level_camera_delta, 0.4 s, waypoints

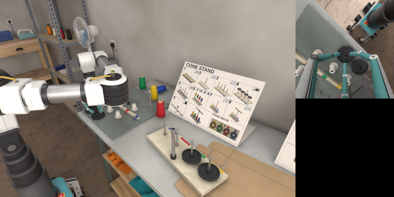R -322 574 894, 0 100 0, -82 0 58, 38, tips 0 -25 200, 22 13 199, -22 13 200. Base. Camera 630, -3 50 87, 100 6 0

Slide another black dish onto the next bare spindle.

R495530503500500500500t500500500i500500500m500500500 B500500500
